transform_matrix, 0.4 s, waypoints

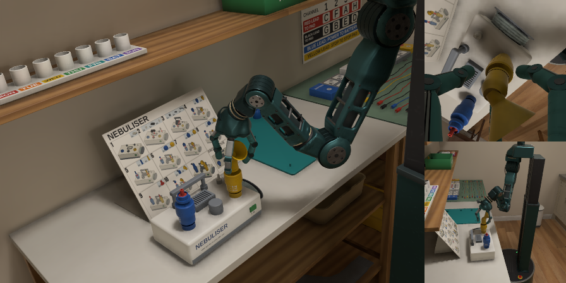R 291 347 192, 12 12 -98, -95 -29 -16, 68, tips 0 -42 153, 37 21 152, -37 21 152. Base. Camera -642 886 827, 78 -41 -47, -52 -84 -13
matrix: 0.302 -0.945 0.125 0.291 -0.950 -0.287 0.123 0.347 -0.080 -0.156 -0.984 0.192; gripper: 0.068; thumb: 0.000 -0.042 0.153; index: 0.037 0.021 0.152; middle: -0.037 0.021 0.152
base: 0.000 0.000 0.000

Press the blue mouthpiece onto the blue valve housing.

matrix: 0.304 -0.940 0.157 0.301 -0.949 -0.283 0.141 0.348 -0.088 -0.192 -0.977 0.268; index: 0.037 0.021 0.153; middle: -0.037 0.022 0.152
